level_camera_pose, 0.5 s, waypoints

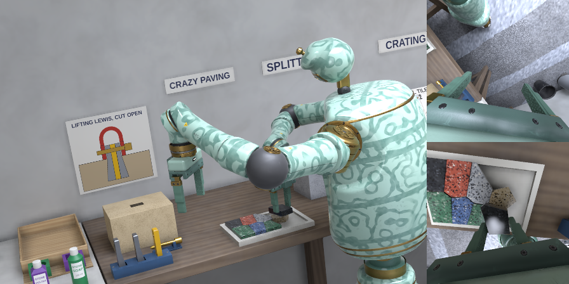R 136 730 1862, 0 100 1, 78 0 63, 47. L -125 500 1407, 0 100 0, -36 0 -93, 110. Base. Camera 1608, -3 25 97, 99 14 0
R534682715500600501578500563047 L469625602500600500464500407110 B500500500

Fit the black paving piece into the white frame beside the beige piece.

R536686712500600500585499553037
